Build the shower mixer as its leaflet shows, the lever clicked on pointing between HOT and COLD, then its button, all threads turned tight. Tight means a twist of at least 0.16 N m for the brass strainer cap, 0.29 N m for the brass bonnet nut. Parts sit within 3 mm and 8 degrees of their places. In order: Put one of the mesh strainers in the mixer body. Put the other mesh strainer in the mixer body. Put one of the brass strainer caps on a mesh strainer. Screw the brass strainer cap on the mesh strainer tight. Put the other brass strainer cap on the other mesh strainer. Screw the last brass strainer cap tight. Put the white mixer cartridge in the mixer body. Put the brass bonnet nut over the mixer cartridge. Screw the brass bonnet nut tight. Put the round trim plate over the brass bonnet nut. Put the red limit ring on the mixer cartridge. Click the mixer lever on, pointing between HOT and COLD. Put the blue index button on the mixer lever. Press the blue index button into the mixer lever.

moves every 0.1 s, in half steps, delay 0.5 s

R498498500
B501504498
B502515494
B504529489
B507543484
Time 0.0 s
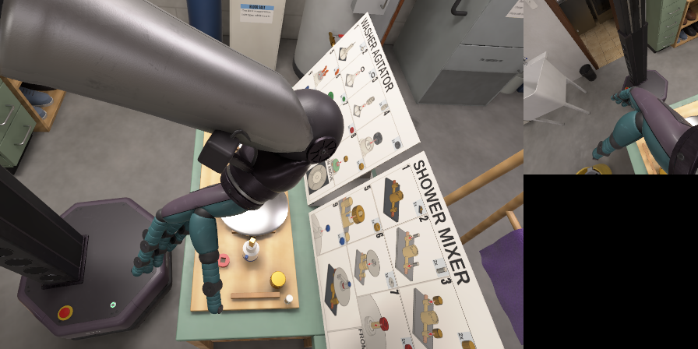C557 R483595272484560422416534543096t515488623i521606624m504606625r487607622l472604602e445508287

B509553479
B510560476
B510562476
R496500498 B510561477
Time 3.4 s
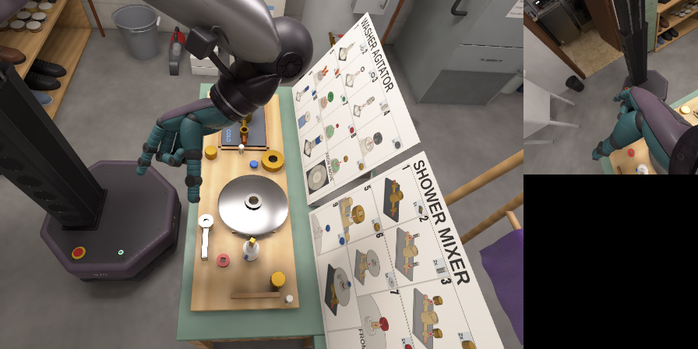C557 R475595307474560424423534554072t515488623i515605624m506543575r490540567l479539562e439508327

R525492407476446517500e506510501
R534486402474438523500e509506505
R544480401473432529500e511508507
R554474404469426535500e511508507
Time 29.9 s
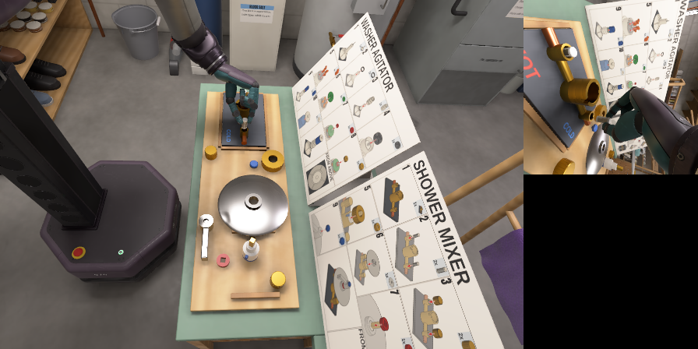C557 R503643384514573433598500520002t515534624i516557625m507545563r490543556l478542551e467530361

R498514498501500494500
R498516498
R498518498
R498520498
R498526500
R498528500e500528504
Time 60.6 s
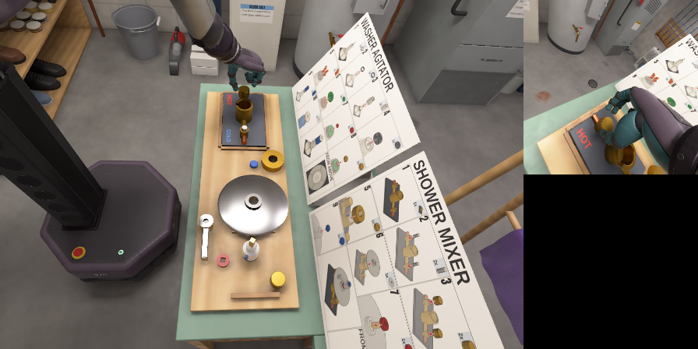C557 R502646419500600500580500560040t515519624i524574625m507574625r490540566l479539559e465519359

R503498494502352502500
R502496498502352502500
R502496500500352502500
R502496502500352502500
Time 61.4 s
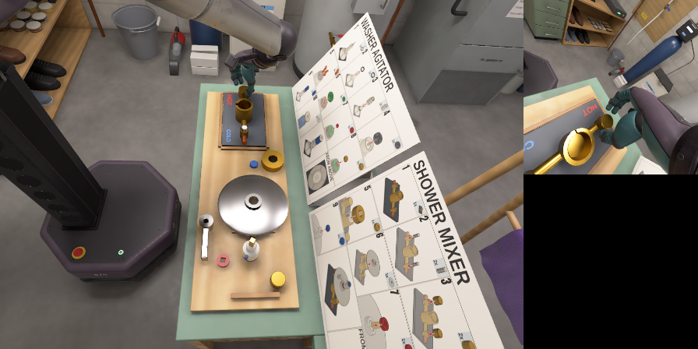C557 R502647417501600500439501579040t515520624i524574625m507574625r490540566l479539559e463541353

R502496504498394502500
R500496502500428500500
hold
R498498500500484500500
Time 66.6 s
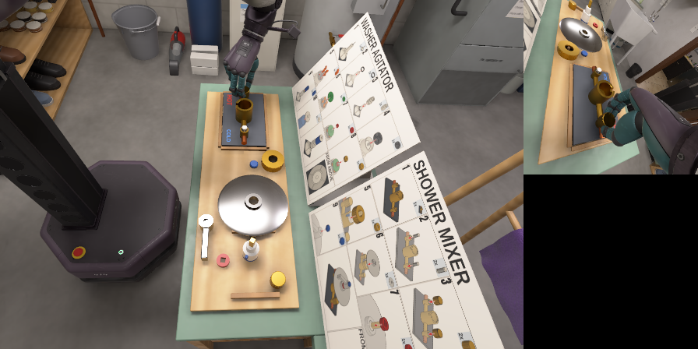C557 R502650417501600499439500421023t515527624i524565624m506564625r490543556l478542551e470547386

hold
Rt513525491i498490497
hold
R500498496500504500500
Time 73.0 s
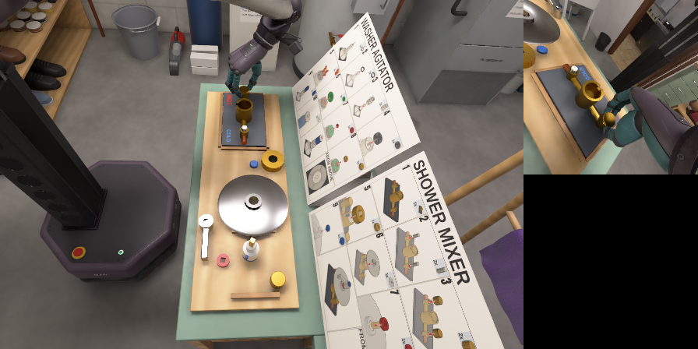C557 R502650417499600500412500453022t511528623i524565625m507565625r490541557l478541551e469554383

Rt503506499i499497499m500497499
Rt499499500i500501500m500501500
Rt500497500i500503500m500503500
Rt500495500i500505500m500505500
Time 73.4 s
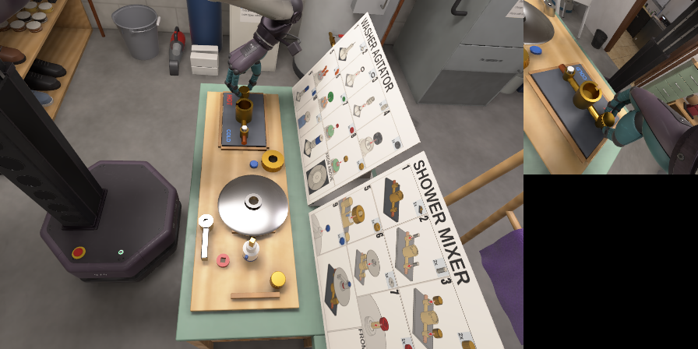C557 R502650418500600500410500456022t512528624i524565625m507564625r490543556l478541551e469554383

Rt502491500i500510500m500510500r500498503l500500503
Rt502493500i500506500m500509500r500498506l500499503
Rt502496500m499505500r500500505l501498506
Rt502499500r500500502l500499503
Rr500500502l500500503
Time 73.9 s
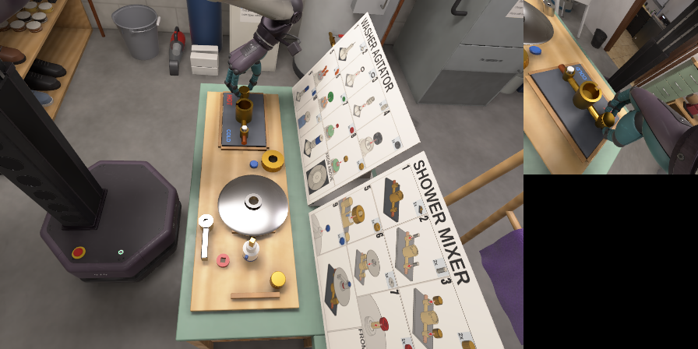C557 R502650418500600500410500457027t511526624i524568625m507566625r490543556l478541551e469554383

Rr500500502l500500502
Rr500500502e505486514
Rr500500502e508472521
Rl501500501e511460531
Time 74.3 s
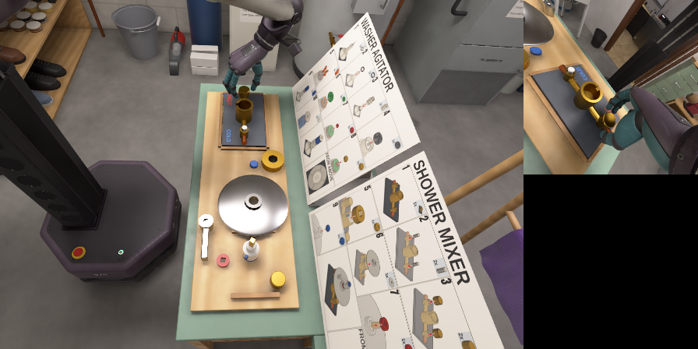C557 R502650417500600500410500457043t514518624i524575625m507576625r490541561l478540555e469554383

Rr500500502e509458533
Rr500499501e508456537
R500494498r500499501l500499501e508462539
R500480496e506460523
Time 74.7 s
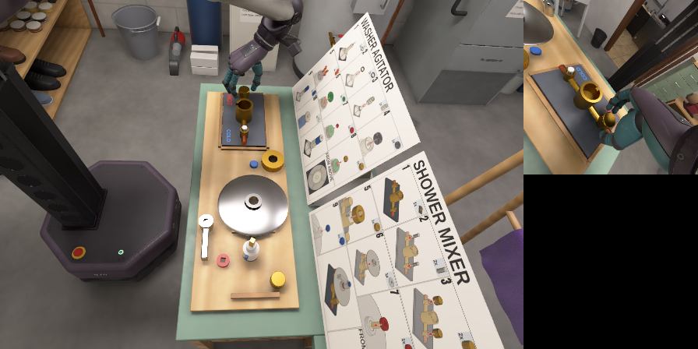C557 R502650417500600500410500457043t515518624i524575625m506576625r490541564l478540558e469554383

R501464488500496500500
R504450457500482500500
R510444423500464500500
R515444390500446500500
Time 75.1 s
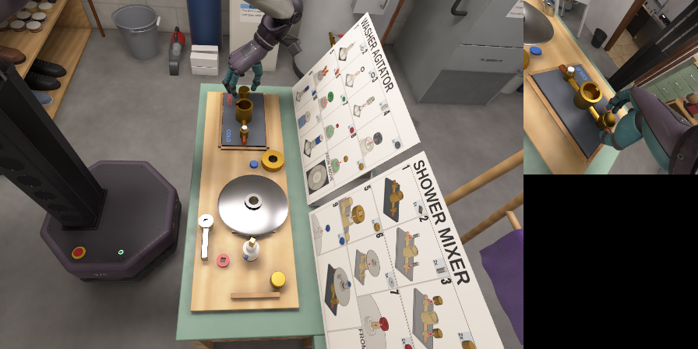C557 R502650417500600500410500457043t515518624i524575625m506576625r490541565l479540559e470548387

R519450369500432500500
R519456357500424502500
R519464353500420502500
R519468349498418500500
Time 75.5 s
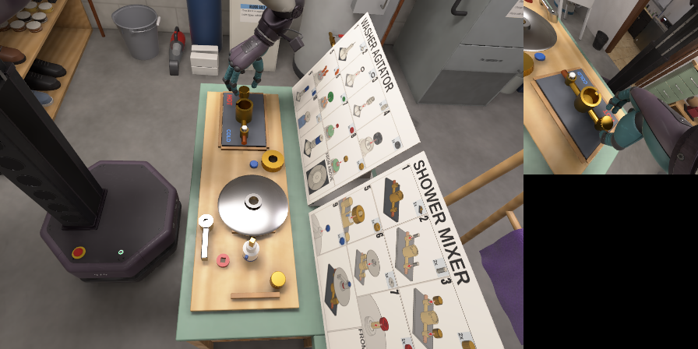C557 R503645415500600500412500453043t515518624i524575625m506576625r490540566l479539560e471540389

R519472349498418500500
R521474349498416500500
R521476351500414500500
R521480351500414500500
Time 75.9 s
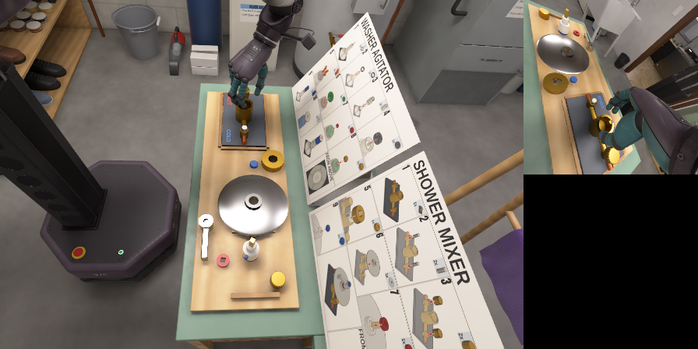C557 R506638396500600501433501426043t515518624i524575625m506576625r490540566l479539560e471529379

R519482353500414500500
R519486353500414500500
R519490353498414498500
R519494353500414498500
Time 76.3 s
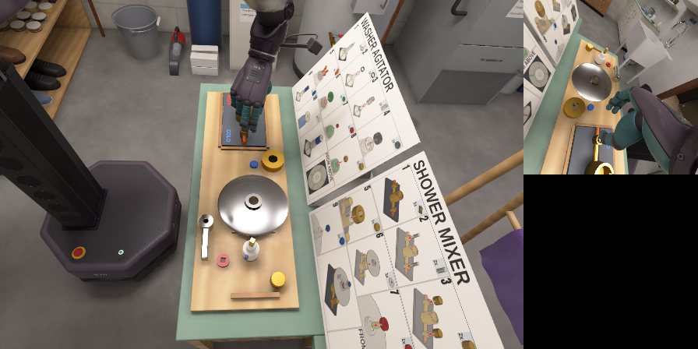C557 R510634373500600500471500404043t515518624i524575625m506576625r490540566l479539560e467518368

R519498353500414498500
R521500351500414498500
R521506351500412498500
R521512351500414498500
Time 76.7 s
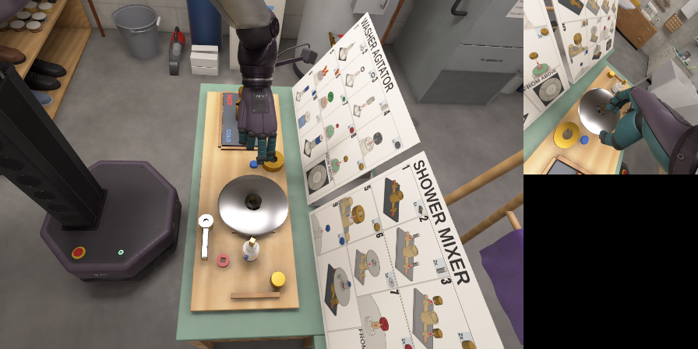C557 R513631350500600501516501401043t515518624i524575625m506576625r490540566l479539560e461509355

R519520351500414500500
R519530353500416498500
R517542357500418498500
R515562374500424498500
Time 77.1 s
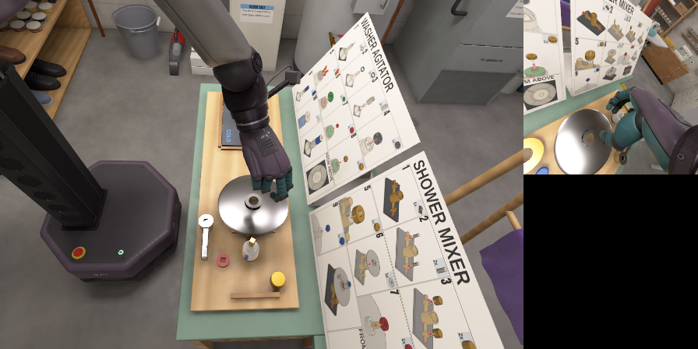C557 R517631327500600500558500419043t515518624i523575625m506576625r490540566l479539560e453505344

R511574394500432498500e488646463
R507576429500452498500
R504564459500470498500
R502542484
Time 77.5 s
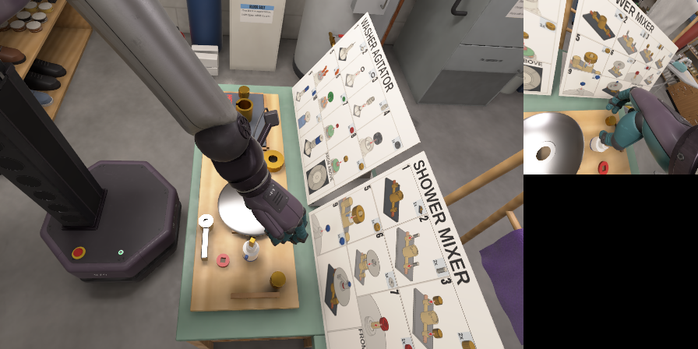C557 R521635305500600500588501453043t515518624i523575625m506576625r490540566l479539560e447510334

hold
hold
hold
hold
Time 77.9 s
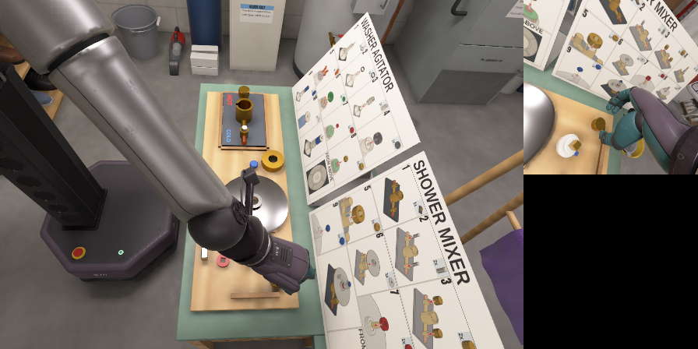C557 R523646289499600500599501485043t515518624i523575625m506576625r490540566l479539560e445529327

hold
hold
hold
R498496504
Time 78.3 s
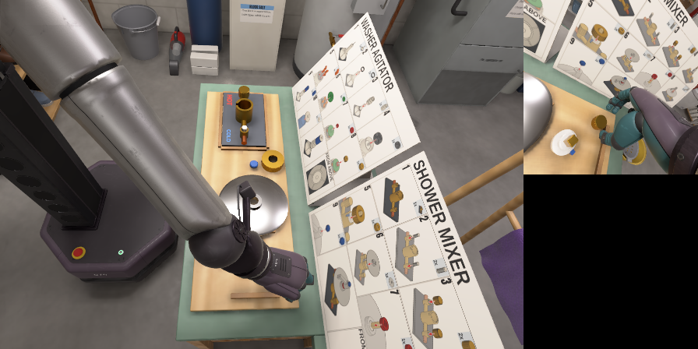C557 R523650287500600500599500489043t515518624i523575625m506576625r490540566l479539560e444537327

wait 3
R498500502t500501500m500499500
R498512502t500503500i500499500
R498526502t501509499i500496500m500496499r500500498l500501498
R498534502t500503500i500499500m500498500r499500500l501500500
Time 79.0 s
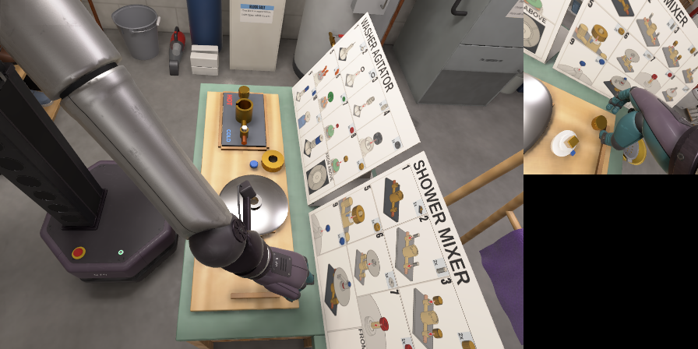C557 R523650288500600500599500489043t515518624i523575625m506576625r490540566l479539560e444537327

R498536502t500498500i500501500m500501500r500500501
R498532500t499495501l500500501
R498528502
R498518502
hold
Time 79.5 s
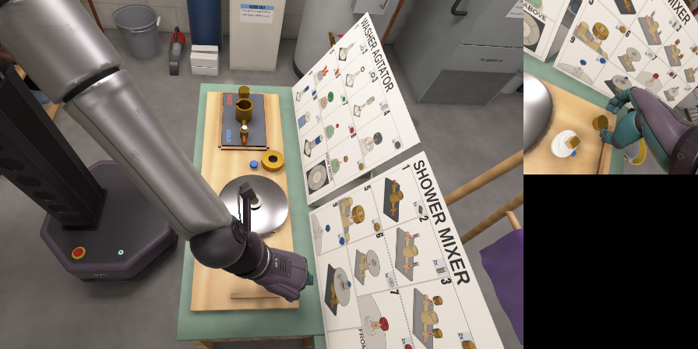C557 R523652288500600500599500489035t515523624i523573625m506573625r490540565l478539559e444539327

hold
hold
hold
Rt500506500i500496500m500495500
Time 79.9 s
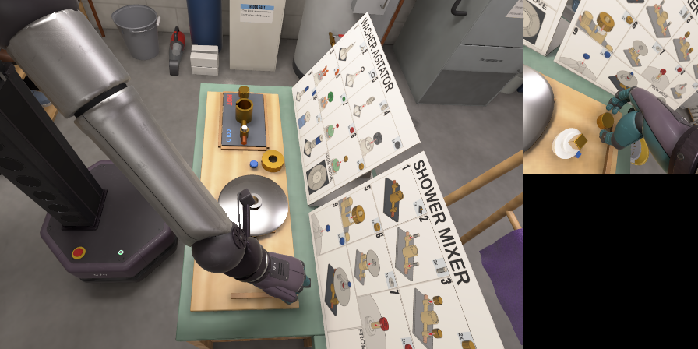C557 R523657288500600500599500489041t515519624i524575625m506575625r490540566l478539560e445545328

hold
Rt500506500i500496500
Rt500505500i500496500m500495500
Rt500504500i500496500
Rt500499500i500496500m500495500
